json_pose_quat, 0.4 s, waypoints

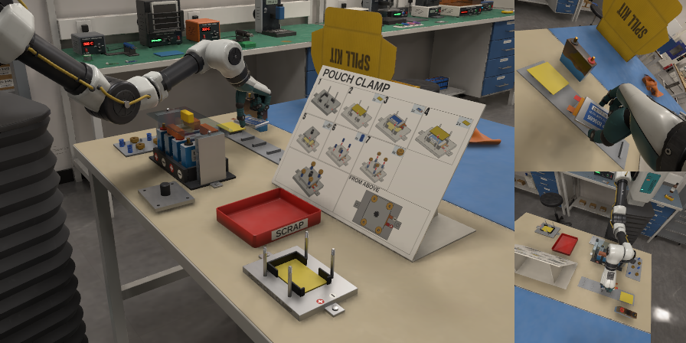R 674 -217 81, 1 0 -100, 100 -4 1, 33, tips 15 13 124, 15 78 126, 6 44 66, -10 40 59, -21 40 53. Base. Camera -345 -1136 514, 69 61 -40, 66 -75 -1
{"arm": {"position": [0.674, -0.217, 0.081], "rotation": [0.003, 0.723, 0.691, 0.001], "gripper": 0.033, "thumb": [0.015, 0.013, 0.124], "index": [0.015, 0.078, 0.126], "middle": [0.006, 0.044, 0.066], "ring": [-0.010, 0.040, 0.059], "little": [-0.021, 0.040, 0.053]}, "base": [0.000, 0.000, 0.000]}

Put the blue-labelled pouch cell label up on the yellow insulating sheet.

{"arm": {"position": [0.619, -0.248, 0.113], "rotation": [0.001, 0.565, 0.825, 0.002], "gripper": 0.020, "thumb": [0.016, 0.031, 0.121], "index": [0.017, 0.059, 0.122], "middle": [0.006, 0.045, 0.063], "ring": [-0.010, 0.041, 0.057], "little": [-0.021, 0.041, 0.051]}, "base": [0.000, 0.000, 0.001]}
